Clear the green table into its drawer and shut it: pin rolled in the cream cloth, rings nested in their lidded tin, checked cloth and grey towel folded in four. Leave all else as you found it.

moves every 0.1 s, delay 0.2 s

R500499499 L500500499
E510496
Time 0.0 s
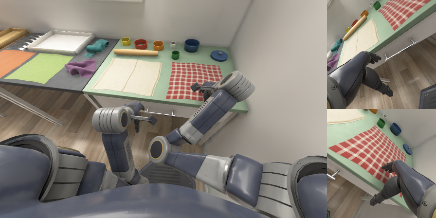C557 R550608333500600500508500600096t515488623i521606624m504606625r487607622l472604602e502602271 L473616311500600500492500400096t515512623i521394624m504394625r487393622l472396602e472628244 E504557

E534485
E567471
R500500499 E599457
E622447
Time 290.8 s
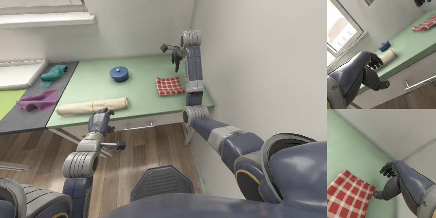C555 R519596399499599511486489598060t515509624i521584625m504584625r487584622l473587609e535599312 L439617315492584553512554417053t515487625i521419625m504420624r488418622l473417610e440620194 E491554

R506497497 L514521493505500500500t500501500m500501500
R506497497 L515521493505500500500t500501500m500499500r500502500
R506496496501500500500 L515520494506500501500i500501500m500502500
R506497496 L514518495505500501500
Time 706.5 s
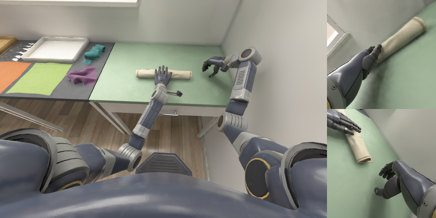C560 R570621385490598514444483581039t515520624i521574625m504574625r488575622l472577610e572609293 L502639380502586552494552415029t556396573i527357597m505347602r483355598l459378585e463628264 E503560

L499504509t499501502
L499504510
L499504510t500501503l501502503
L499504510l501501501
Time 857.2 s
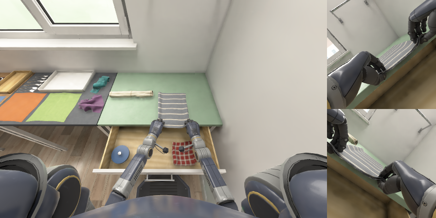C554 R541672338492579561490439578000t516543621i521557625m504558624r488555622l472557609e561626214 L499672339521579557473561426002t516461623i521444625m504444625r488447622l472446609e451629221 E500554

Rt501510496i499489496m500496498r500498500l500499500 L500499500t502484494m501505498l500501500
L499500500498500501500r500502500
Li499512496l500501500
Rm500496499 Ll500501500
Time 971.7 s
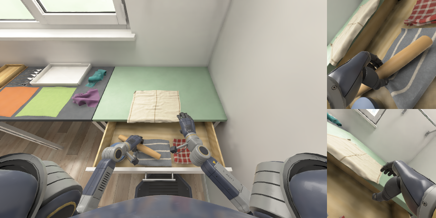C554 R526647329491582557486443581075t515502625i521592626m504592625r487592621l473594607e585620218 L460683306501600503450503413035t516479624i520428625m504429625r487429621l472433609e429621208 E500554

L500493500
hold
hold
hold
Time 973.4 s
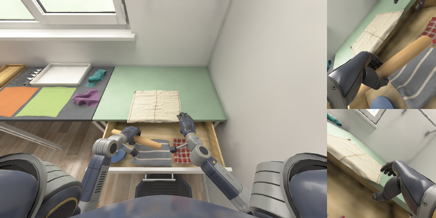C554 R526647329491582557486443581075t515502625i521592626m504592625r487592621l473594607e585620218 L460656310503600505464506407035t516479624i520428625m504429625r487429621l472433609e435623211 E500554

L501477510501493500500
L501478510501493500500
L502479511500492500500
L502482513500493500500
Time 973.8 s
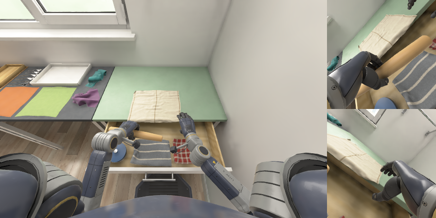C554 R526647329491582557486443581075t515502625i521592626m504592625r487592621l473594607e585620218 L460648314502600506474506404035t516479624i520428625m504429625r487429621l472433609e437626216 E500554

L503485516501494500500
L504489519501495500500
L505492521500496500500
L506494522500497500500
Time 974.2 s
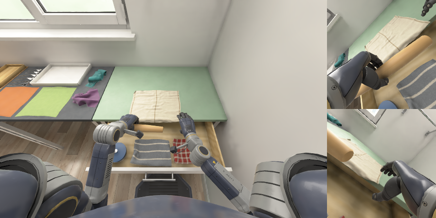C554 R526647329491582557486443581075t515502625i521592626m504592625r487592621l473594607e585620218 L461640320502600507485507401035t516479624i520428625m504429625r487429621l472433609e441630226 E500554

L506496524501497500500
L506496524501497500500
L506496524501497500500
L505496524501497500500
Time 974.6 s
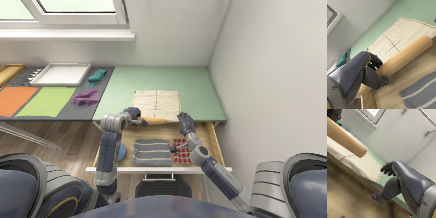C554 R526647329491582557486443581075t515502625i521592626m504592625r487592621l473594607e585620218 L463638332501600507491507401035t516479624i520428625m504429625r487429621l472433609e448633242 E500554

L506497524501497500500
L507497523501497500500
L508498521501497500500
L510499519501497500500
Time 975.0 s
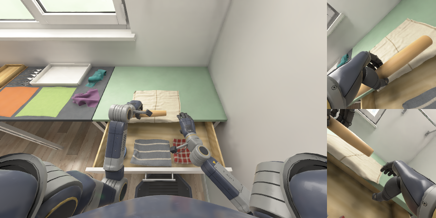C554 R526647328491582557486443581075t515502625i521592626m504592625r487592621l473594607e585620218 L466637343501600508495508400035t516479624i520428625m504429625r487429621l472433609e452632252 E500554

L512500517
L514501514
L515502511
L518503510
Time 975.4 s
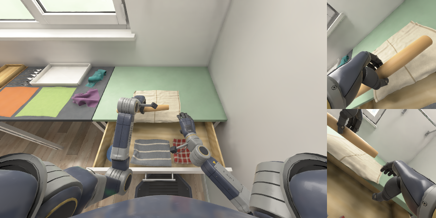C554 R526647328491582557486443581075t515502625i521592626m504592625r487592621l473594607e585620218 L471637351500600508498508400035t516479624i520428625m504429625r487429621l472433609e455631258 E500554

L519503509
L519503508
L518504508
L517505508
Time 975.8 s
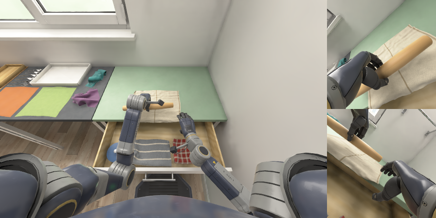C554 R526647328491582557486443581075t515502625i521592626m504592625r487592621l473594607e585620218 L479639356500600508498508400035t516479624i520428625m504429625r487429621l472433609e458630262 E500554

L514505507
L511506504
L507507502500500500500
L503509500
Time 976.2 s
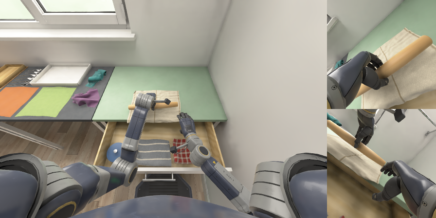C554 R526647328491582557486443581075t515502625i521592626m504592625r487592621l473594607e585620218 L486642360500600508498508400035t516479624i520428625m504429625r487429621l472433609e460629264 E500554

L501509500
L500510499
L500509499
L500504499
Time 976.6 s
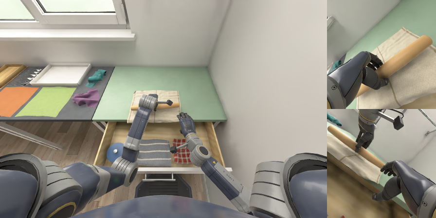C554 R526647328491582557486443581075t515502625i521592626m504592625r487592621l473594607e585620218 L487646360500600508498508400035t516479624i520428625m504429625r487429621l472433609e459629264 E500554

hold
hold
hold
hold
hold
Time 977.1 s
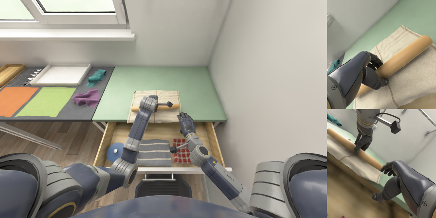C554 R526647328491582557486443581075t515502625i521592626m504592625r487592621l473594607e585620218 L488649360500600508498508400035t516479624i520428625m504429625r487429621l472433609e459630263 E500554

L499498499
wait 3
L499500499
L499501499
L500502499
L500502499
L500502499
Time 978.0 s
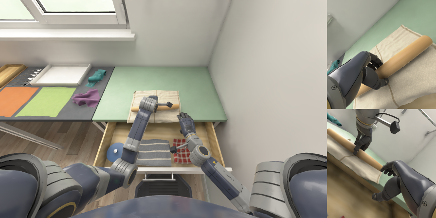C554 R526647328491582557486443581075t515502625i521592626m504592625r487592621l473594607e585620218 L487649360500600508499508400035t516479624i520428625m504429625r487429621l472433609e459630262 E500554

L499502499
L499502499
L499502499
L499503499
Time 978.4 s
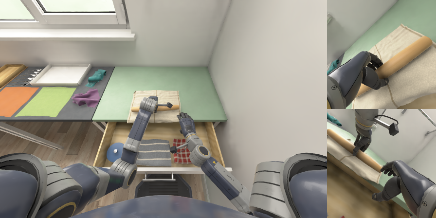C554 R526647328491582557486443581075t515502625i521592626m504592625r487592621l473594607e585620218 L487651360500600508498508400035t516479624i520428625m504429625r487429621l472433609e458630262 E500554

hold
L499499499
hold
hold
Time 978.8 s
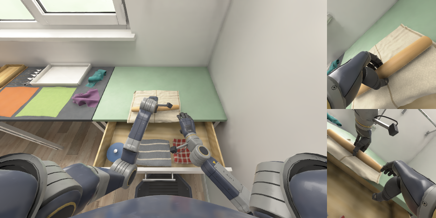C554 R526647329491582557486443581075t515502625i521592626m504592625r487592621l473594607e585620218 L487651360500600509498509400035t516479624i520428625m504429625r487429621l472433609e458630262 E500554

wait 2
L500499499
L499498499
L499498499500501500500
L498497499501502500500
L498497499501502500500
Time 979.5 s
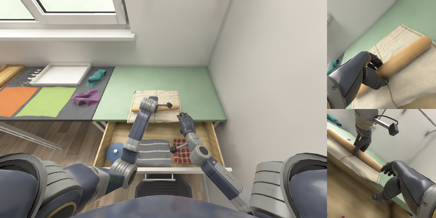C554 R526647328491582557486443581075t515502625i521592626m504592625r487592621l473594607e585620218 L487650360500600508498508400035t516479624i520428625m504429625r487429621l472433609e458630262 E500554

L499498499500502500500
L499499499500502500500
L499500499500502500500
hold
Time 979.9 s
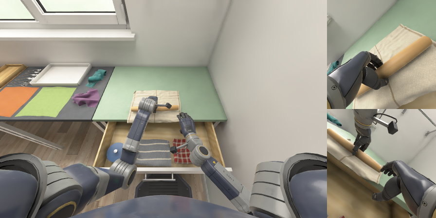C554 R526647328491582557486443581075t515502625i521592626m504592625r487592621l473594607e585620218 L487650360500600508495508400035t516479624i520428625m504429625r487429621l472433609e458630262 E500554

hold
Lt500482496i500510498m500506498
Lt500494499i500503500m500502500r500501500
Lt500501500i500499500m500499500r500499500l500499500
Lt500502500i500498500m500498500r500498500l500497500
L500500499t500503500i500497500m500497500r500496500l500496500
Lt500503500i500496500m500496500r500495500l500495500
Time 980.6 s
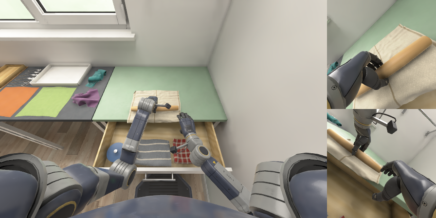C554 R526647328491582557486443581075t515502625i521592626m504592625r487592621l473594607e585620218 L487650360500600508494508401038t516481625i520427625m504428626r487429621l472432609e458630262 E500554

Lt499509500i500490500m500490500r500489500l500484500
Lt499507500i500493500
Ll501490500
Li500499500
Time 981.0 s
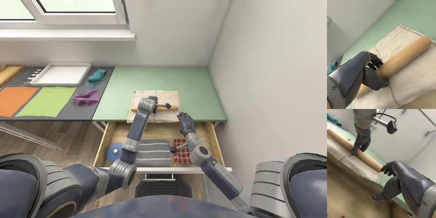C554 R526647328491582557486443581075t515502625i521592626m504592625r487592621l473594607e585620218 L487651360500600508494508401052t516487625i521419625m504420626r487420622l472420610e458630262 E500554

hold
hold
hold
hold
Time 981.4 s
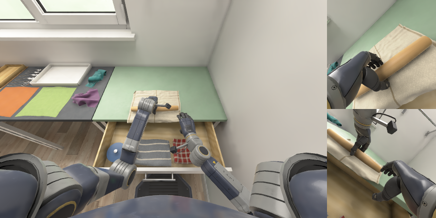C554 R526647328491582557486443581075t515502625i521592626m504592625r487592621l473594607e585620218 L487651360500600508494508401058t515490625i521417625m504417626r487416621l473414609e458630262 E500554

R499499499 L499492499501500500500i500499500m500499500l500499500
R498499499 L499486499502501500500t500501500i500498500r501499500
R497499500 L499483499
R498499500 L498484498501501500500t500501500m500499500r500498500l500499500
